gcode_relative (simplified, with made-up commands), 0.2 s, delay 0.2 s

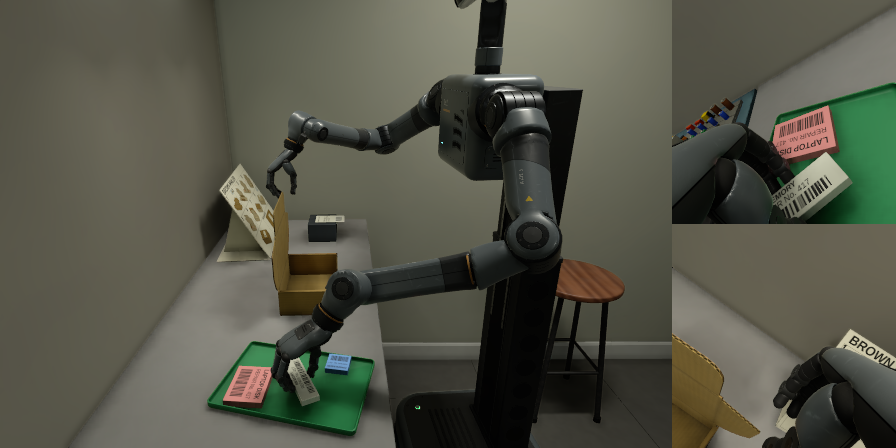R 596 -199 1089, -20 13 -97, 98 -2 -20, 29, tips 17 24 123, 26 69 125, 6 70 124, -15 70 121. L 548 403 868, 3 -3 -100, -96 -29 -2, 32, tips 17 -19 124, 25 -68 125, 6 -67 125, -14 -66 121. Base. Camera 490 1115 1462, -4 -94 -35, -100 5 -2

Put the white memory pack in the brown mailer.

T1 G91 G1 X0.0 Y0.0 Z0.0 A0.0 B0.0 C0.0 S29.4
T2 G91 G1 X-2.9 Y-20.8 Z17.0 A0.2 B0.4 C-7.9 S17.3
